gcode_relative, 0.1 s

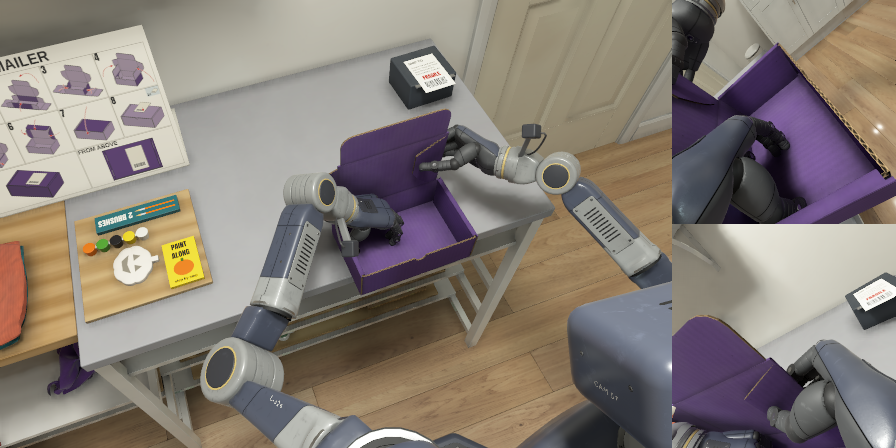R 601 -88 957, 15 95 -26, 99 -15 0, 5, tips 15 26 124, 22 45 124, 5 47 125, -12 49 121, -28 88 110. L 538 30 817, 1 -1 -100, -3 100 -1, 59, tips 15 -10 124, 24 -84 125, 6 -83 125, -10 -41 66, -21 -40 59. Base. Camera 36 271 1715, 53 -17 -83, -34 -94 -2

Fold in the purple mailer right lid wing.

T1 G91 G1 X-0.5 Y-0.9 Z0.1 A0.0 B0.0 C0.0 S0.0
T1 M100 (thumb) -0.6 -2.9 1.1
T1 M100 (index) 0.2 2.3 1.4
T2 G91 G1 X0.0 Y0.0 Z0.0 A0.0 B0.0 C0.0 S57.4
T2 M100 (thumb) -0.6 -1.2 0.2
